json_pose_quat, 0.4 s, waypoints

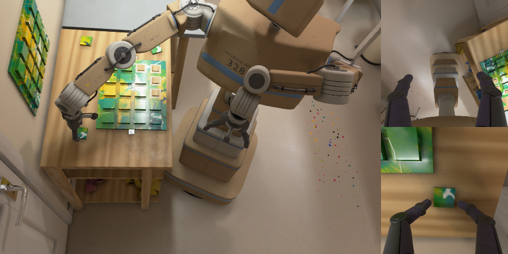R 450 -544 39, 0 0 -100, 92 39 0, 53, tips 0 -35 146, 0 34 147. L 347 -3 295, 0 0 -100, 0 -100 0, 126, tips 0 75 146, 0 -74 147. Base. Camera 892 -63 1328, -45 -6 -89, -38 92 14
{"right": {"position": [0.450, -0.544, 0.039], "rotation": [0.001, -0.554, -0.833, 0.001], "gripper": 0.053, "thumb": [0.000, -0.035, 0.146], "index": [0.000, 0.034, 0.147]}, "left": {"position": [0.347, -0.003, 0.295], "rotation": [0.001, -1.000, 0.000, 0.001], "gripper": 0.126, "thumb": [0.000, 0.075, 0.146], "index": [0.000, -0.074, 0.147]}, "base": [0.000, 0.000, 0.000]}

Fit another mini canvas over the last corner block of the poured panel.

{"right": {"position": [0.450, -0.543, 0.019], "rotation": [0.001, -0.554, -0.833, 0.002], "gripper": 0.056, "thumb": [0.000, -0.037, 0.146], "index": [0.000, 0.036, 0.147]}, "left": {"position": [0.346, -0.003, 0.295], "rotation": [0.001, -1.000, 0.000, 0.002]}}
